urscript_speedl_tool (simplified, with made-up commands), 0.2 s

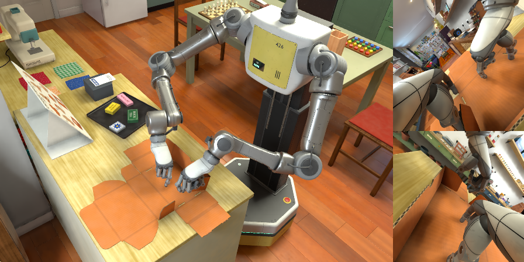R -96 1080 922, -14 99 -7, 41 -1 -91, 55, tips 11 1 133, 13 99 135, 7 47 78, -11 44 70. L 13 1041 822, -8 99 -14, 86 14 48, 26, tips 15 -21 122, 17 -80 124, 7 -47 80, -11 -43 72. Camera 1096, 3 67 74, 100 -4 0

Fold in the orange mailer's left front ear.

right: speedl(in_tool([0.000, 0.000, 0.000, 0.00, 0.00, 0.00]), a=5)
right: rq_move(126)
right: set_thumb([0.000, 0.000, 0.000])
right: set_index([0.000, 0.000, 0.000])
right: set_middle([0.000, 0.000, 0.000])
right: set_ring([0.000, 0.000, 0.000])
left: speedl(in_tool([0.146, 0.049, -0.015, 0.00, 0.00, 0.00]), a=5)
left: rq_move(192)
left: set_thumb([0.000, 0.000, 0.000])
left: set_index([0.000, 0.000, 0.000])
left: set_middle([0.000, 0.000, 0.000])
left: set_ring([0.000, 0.000, 0.000])
